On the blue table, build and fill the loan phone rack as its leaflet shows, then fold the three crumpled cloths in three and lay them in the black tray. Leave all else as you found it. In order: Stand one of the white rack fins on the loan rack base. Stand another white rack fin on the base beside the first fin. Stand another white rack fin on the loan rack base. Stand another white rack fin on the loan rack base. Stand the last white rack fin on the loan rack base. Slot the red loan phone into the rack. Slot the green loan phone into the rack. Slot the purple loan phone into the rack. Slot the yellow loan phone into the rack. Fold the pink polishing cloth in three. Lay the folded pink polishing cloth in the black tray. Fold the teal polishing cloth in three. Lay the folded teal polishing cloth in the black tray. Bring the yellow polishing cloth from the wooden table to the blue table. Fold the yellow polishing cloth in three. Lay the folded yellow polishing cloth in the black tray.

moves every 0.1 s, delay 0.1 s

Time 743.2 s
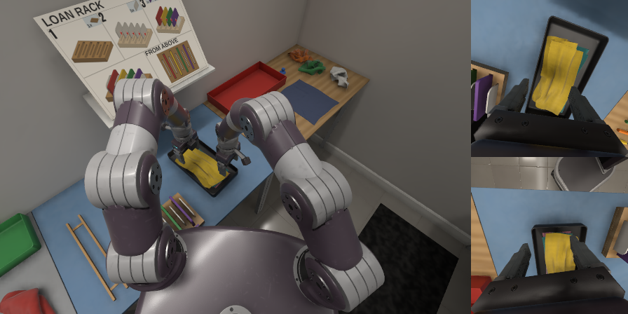C558 R496687356500600500446500416078e516575317 L451687369497600503556500583079e454572326 E505557

R529483498500492499505 L497484470498494499505
R530484498500492499500 L497484471498494499500
R530484498500492499504 L497484471499494499504
R530484498500493499500 L498483471499494499500
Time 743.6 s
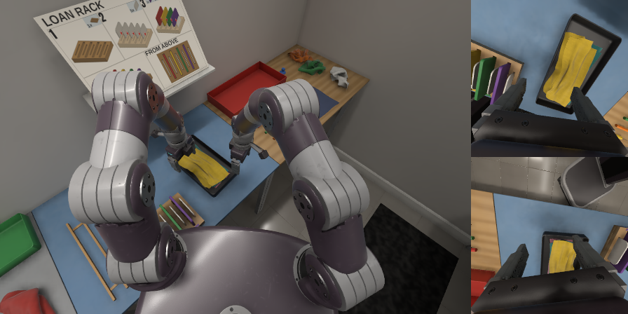C558 R508680356499600501456500410088e524567316 L449680357499600501549500587088e452563318 E505557

R528485499500493499500 L498485472499494499500
R521489499500494500500 L498488479499496500500
R513493499500497500500 L499492486499498500500
R507496500 L499496493499499500500
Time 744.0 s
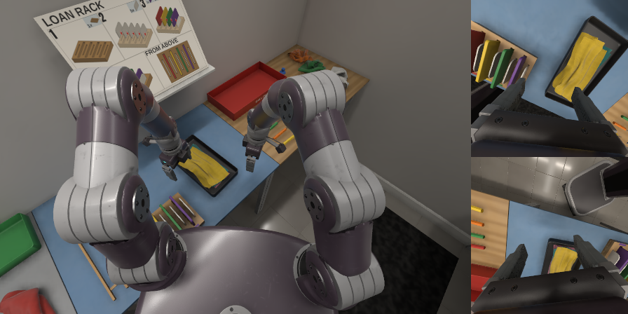C558 R519674355499600500466500406092e531561314 L448674346499600501542499591092e451556310 E505557

R502498499500499499500
hold
R500499499500500500500
hold
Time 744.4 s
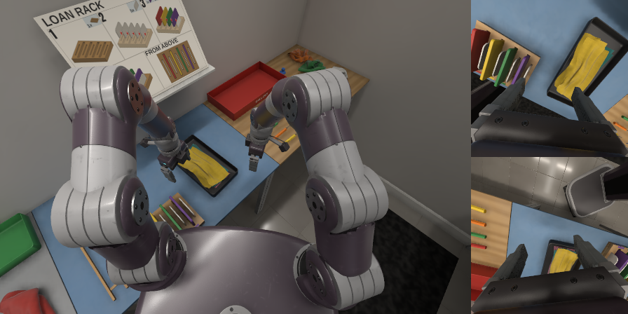C558 R521673355500600500468500405092e532560313 L448673345500600500541500591092e451555309 E505557

hold
hold
hold
hold
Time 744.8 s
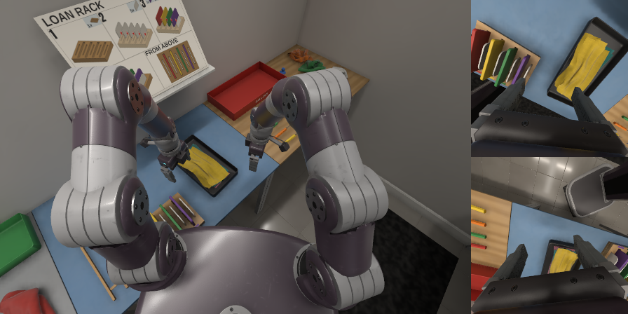C558 R521673355500600500468500405092e532560314 L448673345500600500541500591092e451555309 E505557

hold
hold
hold
hold
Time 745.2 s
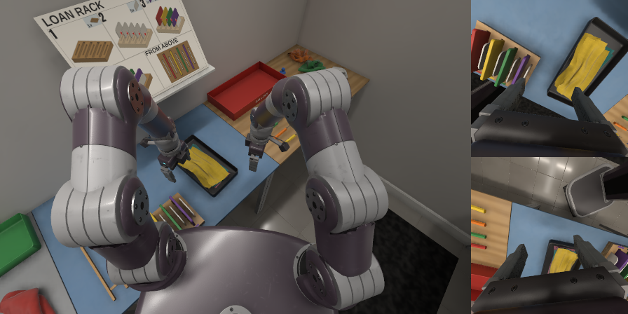C558 R521673355500600500467500405092e532560314 L448673345500600500541500591092e451555309 E505557

done
